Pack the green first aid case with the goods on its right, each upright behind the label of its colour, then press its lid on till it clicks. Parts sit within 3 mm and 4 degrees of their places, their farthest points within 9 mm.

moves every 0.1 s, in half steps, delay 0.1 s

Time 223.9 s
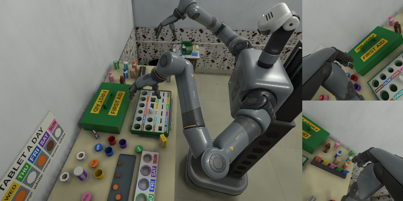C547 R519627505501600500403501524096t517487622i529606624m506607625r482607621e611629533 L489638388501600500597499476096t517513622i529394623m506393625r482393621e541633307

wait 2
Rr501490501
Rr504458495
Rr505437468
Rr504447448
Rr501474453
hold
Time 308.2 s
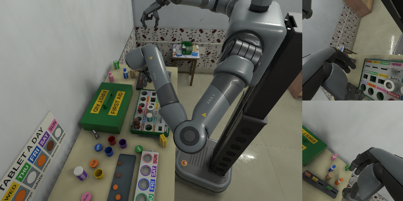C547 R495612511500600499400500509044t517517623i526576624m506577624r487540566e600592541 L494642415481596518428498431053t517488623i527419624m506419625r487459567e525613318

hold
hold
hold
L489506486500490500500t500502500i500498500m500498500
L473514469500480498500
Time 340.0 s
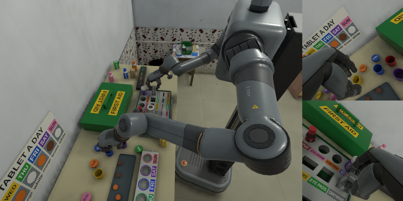C547 R499689456500600498401501512021t517528623i525565625m506565624r486543556e603646496 L455664337501600499600499491029t517476624i526430625m506431625r487460566e554584295

Rt500498500i500503500m500503500
Rt500495500i501506500m500505500r500499503
R500500500m500505500r500499505
Rr500500506
Rr500499506
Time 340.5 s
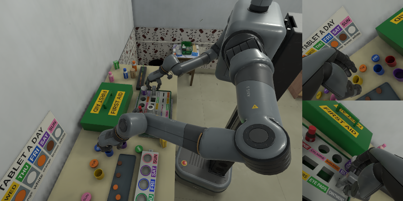C547 R499689456500600498401501512033t517522623i526572624m506571624r487541560e603646496 L455664337501600499600499491029t517476624i526430625m506431625r487460566e554584295

Rt500499500r500499505
Rr500499504
hold
hold
R500480500
R498460506500502500500t500497500i500503500m500503500
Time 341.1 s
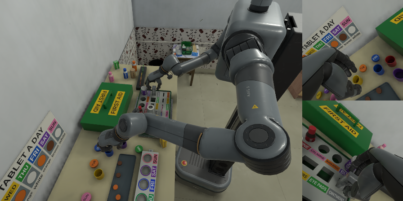C547 R499689456500600498401501512035t517521623i526573624m506572624r487541566e603646496 L455664337501600499600499491029t517476624i526430625m506431625r487460566e554584295

R481450527500510500500t500491500i501508500m500509500
R464454551502518500500t500489500i501510500m500511500
R449470570502522500500
R441488582500526500500
R439498586500530500500e456488506
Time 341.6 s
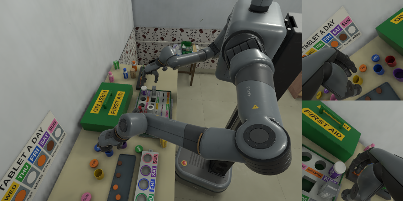C547 R493679464500600498402500521052t517513624i527581625m506582624r487541566e598645497 L455664337501600499600499491029t517476624i526430625m506431625r487460566e554584295

R439500586500530500500
R439498586502528500500
R439498584502528500500
R439500584502530502500
R441500584502530502500
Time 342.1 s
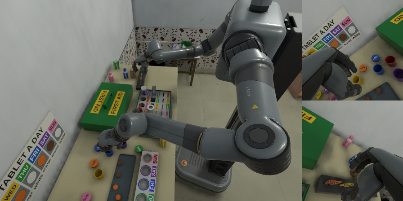C547 R475679490501600499412502548057t517510623i527583624m506584624r487541566e584641498 L455664337501600499600499491029t517476624i526430625m506431625r487460566e554584295

R445502580500526502500
R449506574502524502500
R460514557502520500500
R473522539502514500500
R485530519
